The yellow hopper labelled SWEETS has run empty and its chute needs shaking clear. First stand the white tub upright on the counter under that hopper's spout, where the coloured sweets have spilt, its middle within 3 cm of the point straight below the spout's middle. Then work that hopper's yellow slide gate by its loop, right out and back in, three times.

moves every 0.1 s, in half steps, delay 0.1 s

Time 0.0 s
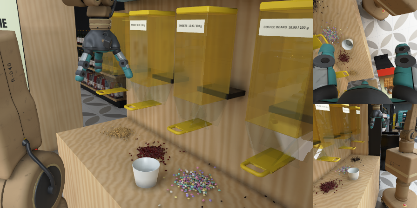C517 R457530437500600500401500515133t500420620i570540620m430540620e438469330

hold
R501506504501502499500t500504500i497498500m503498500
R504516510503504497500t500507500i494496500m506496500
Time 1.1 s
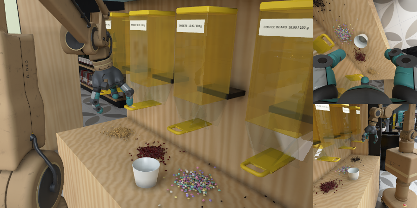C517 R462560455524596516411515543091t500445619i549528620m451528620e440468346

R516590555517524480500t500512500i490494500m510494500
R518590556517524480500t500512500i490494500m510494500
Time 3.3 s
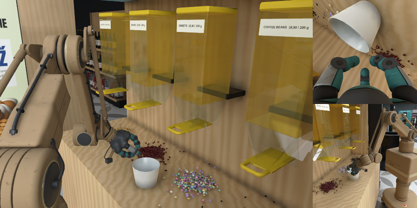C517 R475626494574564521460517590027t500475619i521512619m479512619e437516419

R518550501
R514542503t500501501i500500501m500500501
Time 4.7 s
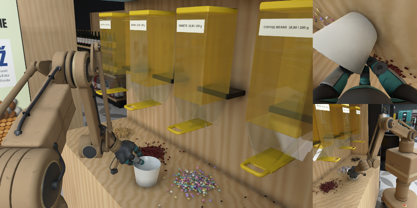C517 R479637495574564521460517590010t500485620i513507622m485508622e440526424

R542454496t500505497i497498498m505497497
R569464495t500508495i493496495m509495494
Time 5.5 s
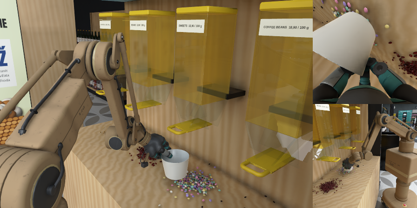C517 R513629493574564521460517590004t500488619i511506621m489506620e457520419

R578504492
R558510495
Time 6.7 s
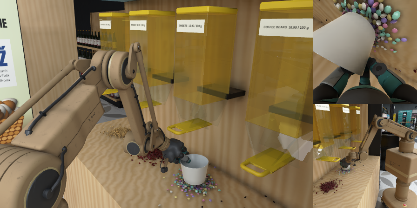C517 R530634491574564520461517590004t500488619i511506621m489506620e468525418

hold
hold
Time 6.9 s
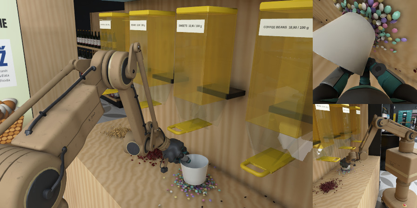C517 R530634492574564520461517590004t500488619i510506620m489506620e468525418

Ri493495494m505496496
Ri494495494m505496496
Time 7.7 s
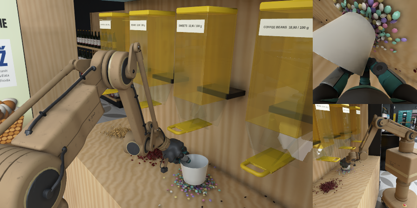C517 R530634491574564520461517590004t500488619i511506620m489506620e468525418

Ri494494495m505496496
Ri494494495m505496496
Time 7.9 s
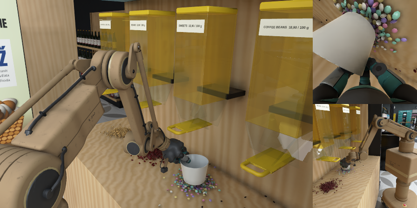C517 R530634491574564520461517590004t500488619i511506620m489506620e468525418

Ri494494495m504496496
Ri494494495m504496497
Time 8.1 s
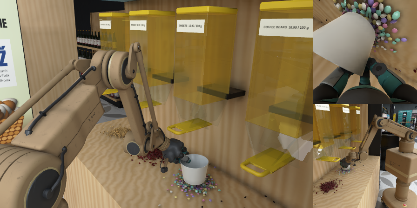C517 R530634491574564520461517590004t500488619i510506620m489506620e468525418

Rt500505497i497497497m503498498
R500498500t500501500i499500500m501500500
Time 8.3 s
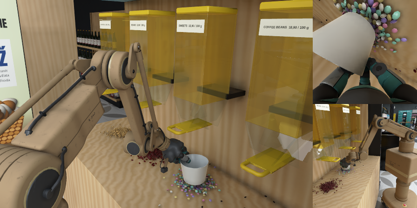C517 R530634491574564520461517590004t500488619i510506620m489506620e468525418

Rt500499500i501500499m499500499
Ri501501497m498501497
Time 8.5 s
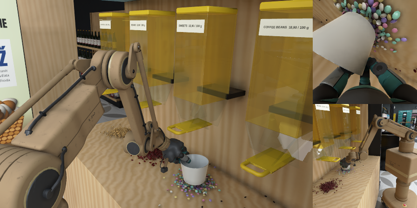C517 R530634492574564520461517590006t500486620i511507621m489507621e468525418

Rt500499499i502501496m496502498
Rt500499499i503502497m497502497
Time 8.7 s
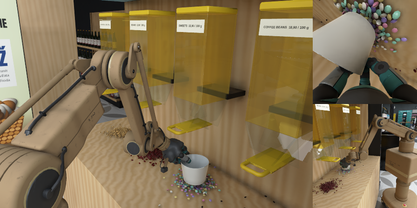C517 R530634492574564520461517590007t500485620i511506619m488507619e468525418

Rt500496499i507504498m494503498
Rt500487500i513507500m490506500
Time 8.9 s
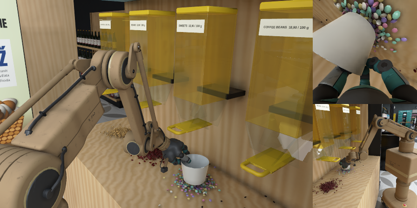C517 R530634492574564520461517590010t500485619i513507617m487508617e468525418

Rt500489500i511506502m490506502
Rt500493501i507504503m493504503
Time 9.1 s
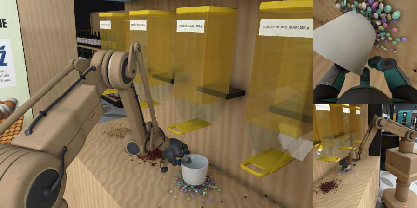C517 R530634492574564520461517590022t500478619i519511616m482511617e468525418

Ri502501503
Rm500500502
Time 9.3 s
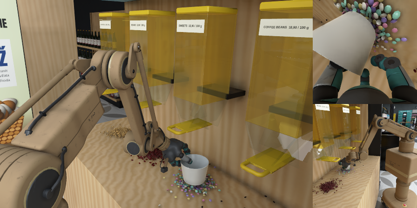C517 R530634492574564520461517590032t500474619i523513618m478513619e468525418

Rm500500501
hold
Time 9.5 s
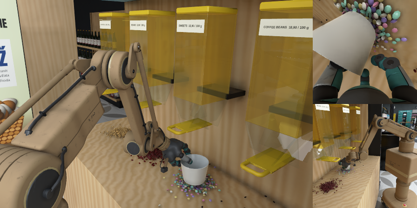C517 R530634492574564520461517590032t500474620i523513620m477513620e468525418

hold
hold
R499488499
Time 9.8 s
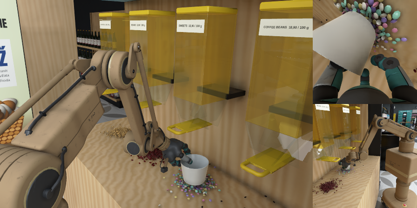C517 R530634492574564520461517590032t500474620i523513620m477513620e468525418

R494474497
R484452496
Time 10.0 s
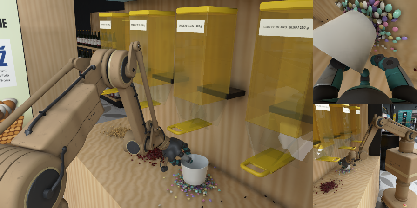C517 R529632491574564520461517590032t500474620i523513620m477513620e468524418

R474434495501502501500
R456428491504508504500
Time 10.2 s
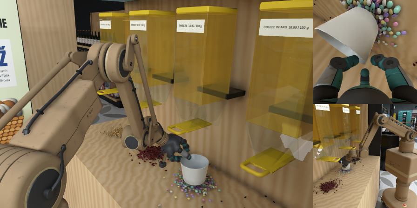C517 R527626491574564520461517590032t500474620i523513620m477513620e466520417

R436428488504514507500
R423430487506516508500
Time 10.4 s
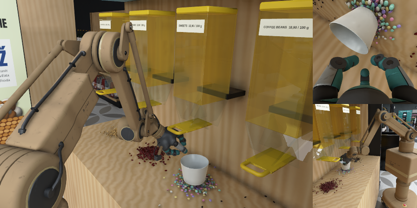C517 R522618490573566518464514592032t500474620i523513620m477513620e463513414

R422434486507516510500
R425434486507516510500
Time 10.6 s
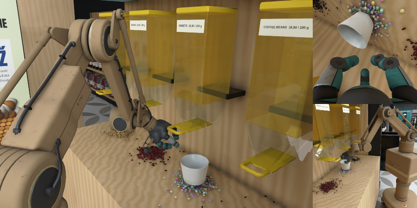C517 R513610488572568515469511594032t500474620i523513620m477513620e458506410

R426432484506516511500
R429430476506514514500
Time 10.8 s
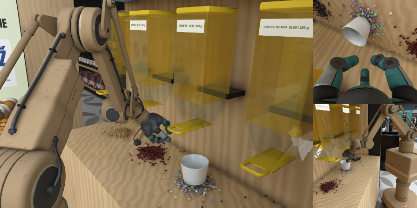C517 R505603487570570513475507596032t500474620i523513620m477513620e454500406

R440426464509514517500
R464426448512512522500
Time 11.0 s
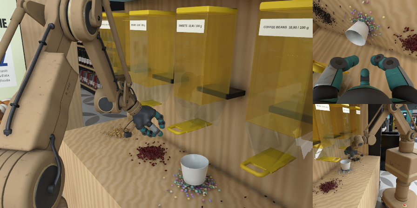C517 R497595483566574511480504598032t500474620i523513620m477513620e450493401

R488428435512510528500
R516438426512506531500
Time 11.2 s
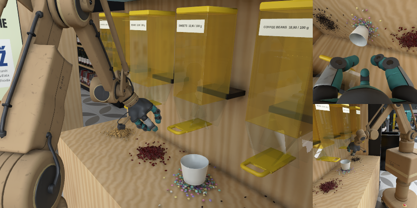C517 R494587477560579512484498599032t500474620i523513620m477513620e448485392

R538450423512500531500
R548462430512498528500
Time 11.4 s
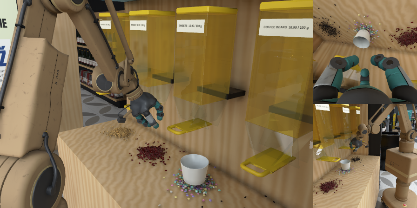C517 R496581469550585514486492599032t500474620i523513620m477513620e449479380

R547474440509498522500
R535484458506498517500
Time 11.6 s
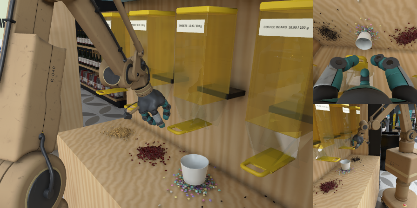C517 R502577462541590518487486598032t500474620i522513620m477513620e450474370

R524490476504498510500
R511496488
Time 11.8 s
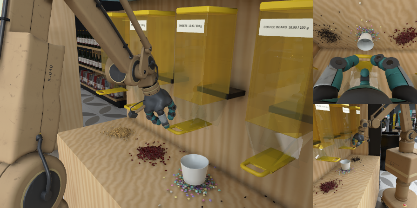C517 R505576458535591520487483598032t500474620i522513620m477513620e451473365

hold
hold
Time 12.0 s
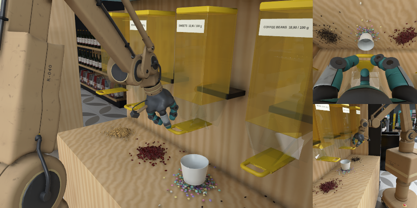C517 R506575457535591521486483598032t500474620i522513620m477513620e451472364

R504508501
R507518504
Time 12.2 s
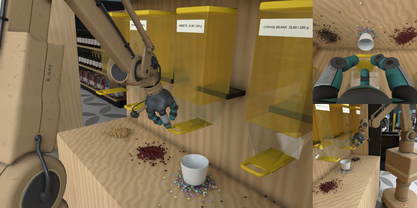C517 R506576457535591521486483598032t500474620i522513620m477513620e451472364

R513530507
R516538510
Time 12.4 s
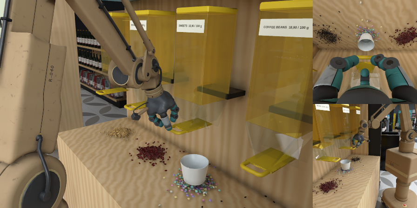C517 R507578458535591521486483598032t500474620i522513620m477513620e452473365

R516538510
R513534507t500502500i498499500m502499500
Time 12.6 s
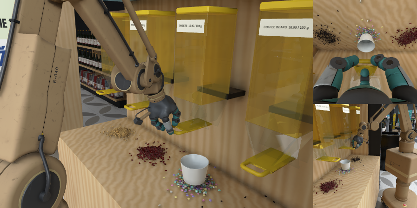C517 R509583459535591521486483598032t500474620i522513620m477513620e454474369

R510526504t500505500i495497500m505497500
R507518504t500505500
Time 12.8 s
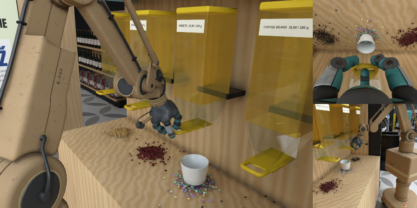C517 R510586459535591521486483598030t500475620i522513620m478513620e455476372

R504508501t500506500i494497503m506496503
Rt500506500i494496502m506496502
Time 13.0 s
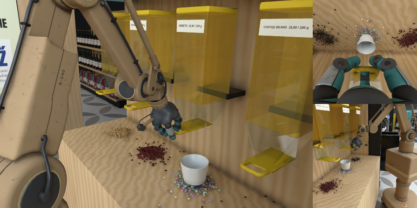C517 R511588460535591521486483598024t500478620i519511620m481511621e457477374

Rt500506500i493496500m507496500
R500500500t500506499m507496497
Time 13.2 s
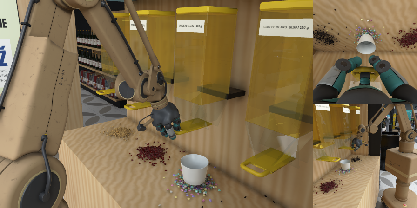C517 R511588460535591521486483598018t500482620i517510624m482510624e457477374

Rt500506500i495497498m502499499
Rt500506500
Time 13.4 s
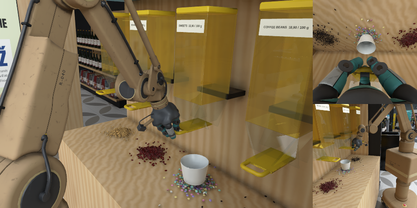C517 R511588460535591521486483598012t500485620i514508622m484509623e457477374

Rt500506499
R491498494t500506497
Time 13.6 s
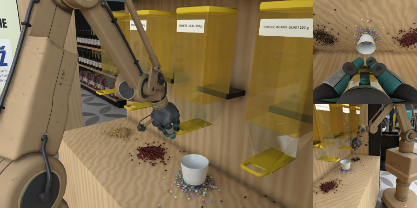C517 R511588460535591521486483598010t500487621i512507621m483510623e457477374

R481498488
R466498475i498499499
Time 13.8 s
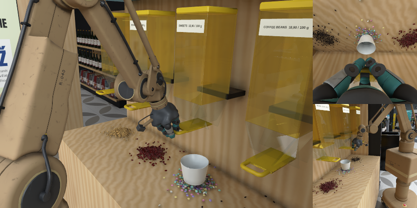C517 R510588459535591521486483598009t500490619i511506621m481511625e456477374

R451498464i498499499
R447498460i497499498
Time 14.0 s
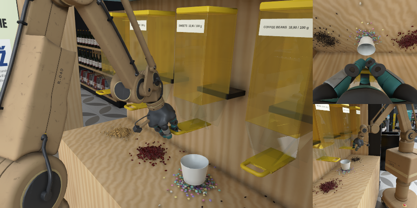C517 R507588457535591521486483598013t500491619i510506620m474515627e455476372

R453500465t500499501i497498498m512493496
R464500474t500508494i484491487m527485485
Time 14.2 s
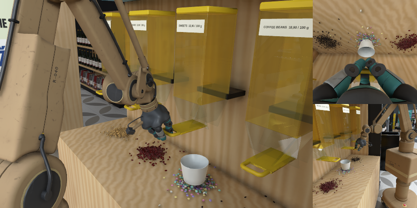C517 R501588453535591521486483598014t500491619i510506620m473516627e453474369

R477498483t500517487i475486474m539477471
R487500490t500521480i471483463m542475459
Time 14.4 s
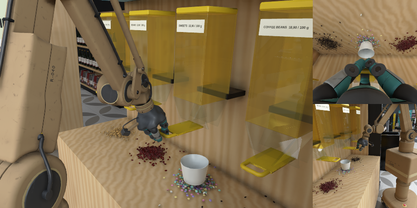C517 R499588451535591521486483598007t500492618i508505619m479512625e451473367

Rt500516486i476486473m530483473
Rt500520481i473484464m533481465
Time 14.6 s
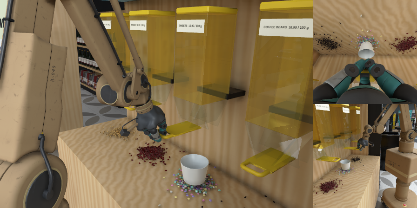C517 R499589451535591521487483598002t500493618i508504619m484509623e451473367

Rt500520482m532482466
hold
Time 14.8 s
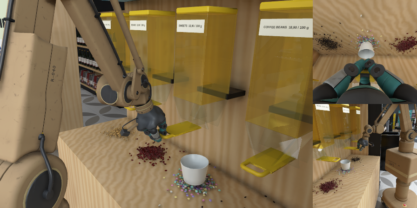C517 R499589451535591521487483598002t500493618i507504619m484509623e451473367

hold
hold
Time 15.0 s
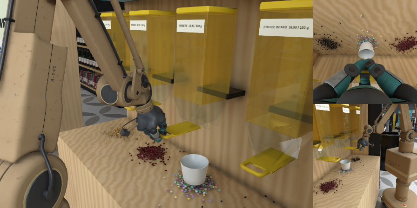C517 R499589451535591521487483598002t500493618i507504619m484509623e451473367

hold
R501496501
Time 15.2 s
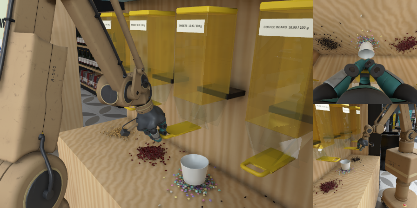C517 R499589451535591521487483598002t500493618i507504619m484509623e451473367

R517496511
R537496528
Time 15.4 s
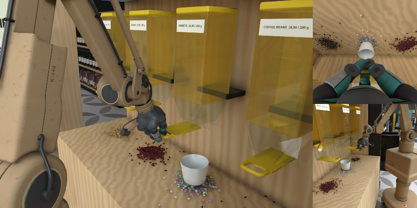C517 R499589451535592521487483598001t500493618i507504619m486508622e451473367

R559496543
R557496541500498500500
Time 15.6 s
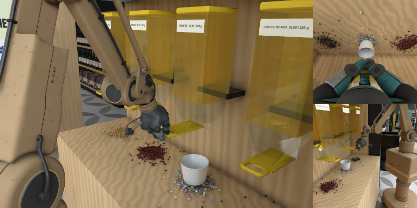C517 R503589454535592521487483598001t500493618i507504619m486508622e453475370

R547496535
R533494523
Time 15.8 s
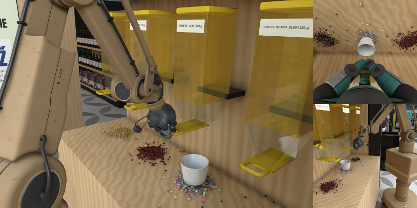C517 R509589458534592520486483598001t500493618i507504619m486508622e455476373

R517496514
R499496499m530483467
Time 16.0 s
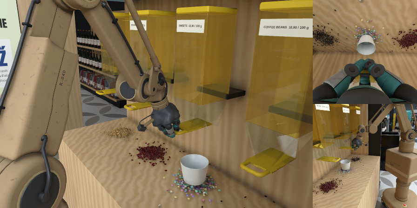C517 R511589460534592520486483598001t500492618i507504619m486508622e457477375

R481496488
R458494471
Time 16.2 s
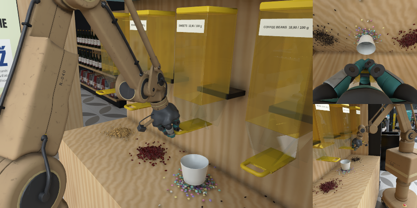C517 R511589460534592521486483598001t500493618i507504619m486508622e457477375

R440494456
R440494456
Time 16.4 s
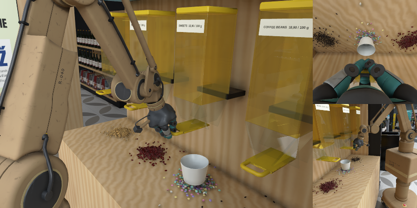C517 R506589456535592521486483598001t500493618i507504619m486508622e455476372

R451494464
R466494475
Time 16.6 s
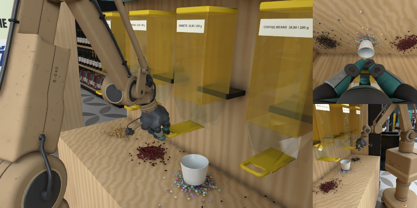C517 R501589452535591521486483598001t500493618i507504619m486508622e453474369

R480494483
R499496499
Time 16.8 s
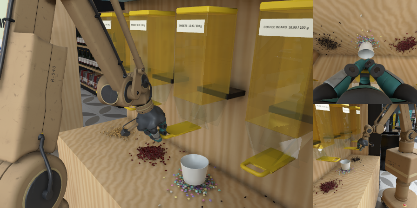C517 R499589451535591521486483598001t500493618i507504619m485509622e451473367

R513494510
R536494526
